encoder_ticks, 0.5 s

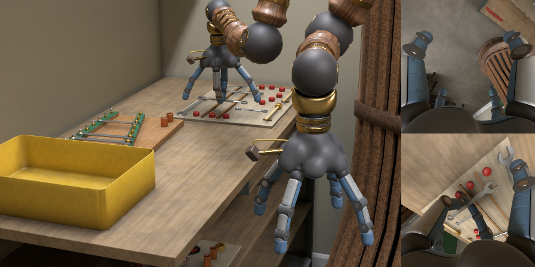R joints -22 24 122 113 -21 -99 26, 143 -619 72, -2 0 -100, -67 -75 1, 5, tips 0 -12 178, 121 0 175, 0 13 178, -120 0 174. L joints -70 37 113 114 -33 -96 64, 477 328 105, 0 0 -100, 44 -90 0, 195, tips 0 110 179, 110 0 179, 0 -110 179, -110 0 179. Torso joints 590. Base. Camera 1157 1236 653, -43 -85 -32, -89 46 -2
1799,2316,3431,3329,1808,924,2348,5,0,-12,178,121,0,175,0,13,178,-120,0,174,1256,2464,3335,3340,1667,952,2775,195,0,110,179,110,0,179,0,-110,179,-110,0,179,590,0,0,2048

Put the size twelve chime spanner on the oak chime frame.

1717,2300,3409,3347,1812,893,2207,0,0,3,169,116,0,176,0,-9,164,-117,0,176,1256,2464,3335,3340,1668,952,2774,195,0,110,179,110,0,179,0,-110,179,-110,0,179,590,0,0,2048
